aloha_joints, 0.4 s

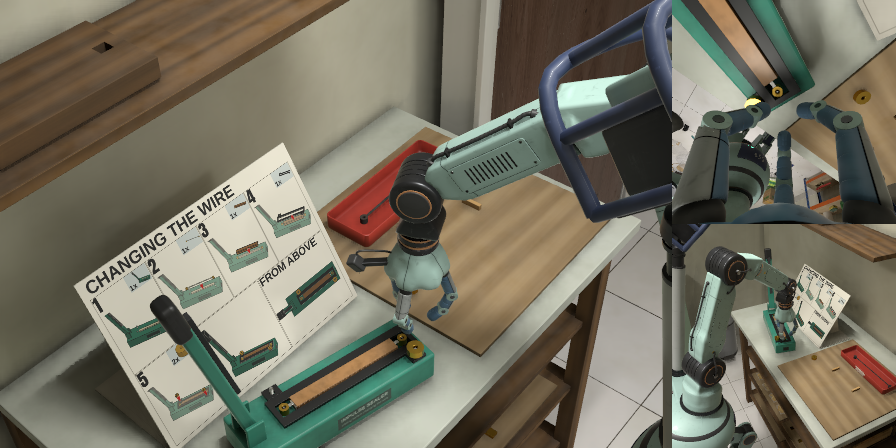R joints -21 4 113 -5 51 100, 371 145 115, 1 1 -100, 24 -97 -1, 36, tips 0 -26 147, 22 12 146, -22 13 146. Torso joints 151. Base. Camera -242 953 1214, 51 -54 -67, -75 -66 -4
[-0.373, 0.074, 1.973, -0.084, 0.894, 1.750, 0.25, 0.000, -0.026, 0.147, 0.022, 0.012, 0.146, -0.022, 0.013, 0.146, 0.151, 0.000, 0.000, 0.000]

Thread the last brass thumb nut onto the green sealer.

[-0.296, 0.101, 1.924, -0.055, 0.919, 0.770, 0.25, 0.000, -0.027, 0.146, 0.022, 0.013, 0.146, -0.023, 0.013, 0.147, 0.151, 0.000, 0.000, 0.000]
